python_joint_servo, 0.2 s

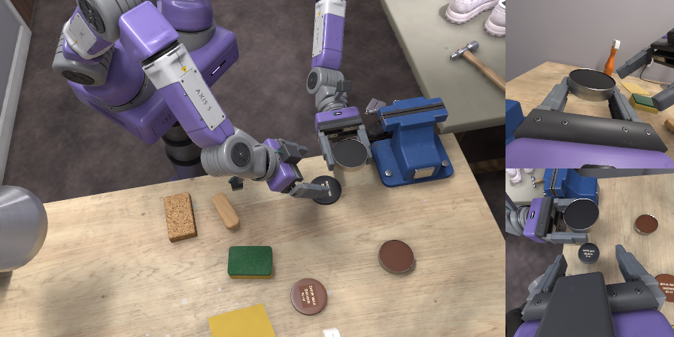R joints -23 44 -38 101 -103 -46 57, 560 -84 148, 38 60 -70, 84 -54 0, 94. L joints 40 76 46 102 117 32 -28, 607 -4 127, 71 -70 0, -70 -71 0, 70. Torso joints 285. Camera 801 -473 920, -38 36 -85, 79 60 -10
right.servo_j([-0.409, 0.761, -0.670, 1.771, -1.801, -0.798, 0.999])
right.gripper.move(0.094)
left.servo_j([0.696, 1.329, 0.809, 1.775, 2.036, 0.556, -0.492])
left.gripper.move(0.070)
torso.move(0.285)

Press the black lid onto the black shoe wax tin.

right.servo_j([-0.352, 0.862, -0.596, 1.755, -1.705, -0.773, 0.871])
left.servo_j([0.697, 1.329, 0.809, 1.775, 2.034, 0.556, -0.491])
left.gripper.move(0.060)
